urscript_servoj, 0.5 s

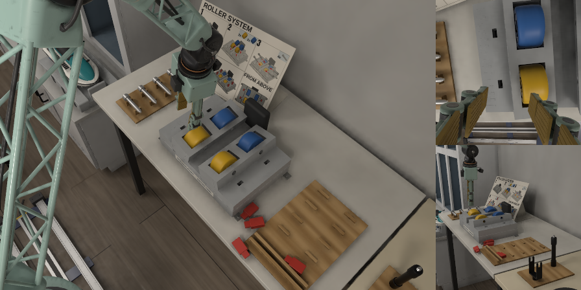R joints -17 29 115 18 35 16, 664 262 187, -1 18 -98, -24 -96 -17, 70. Torso joints 161. Camera 230 -343 1092, 39 41 -82, 75 -66 2
servoj([-0.3044, 0.5132, 2.0045, 0.3187, 0.6061, 0.2821])
rq_move(154)
set_torso([0.161])

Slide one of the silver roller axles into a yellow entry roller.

servoj([-0.5144, 0.5809, 1.8904, 0.2020, 0.6587, 1.0782])
rq_move(189)
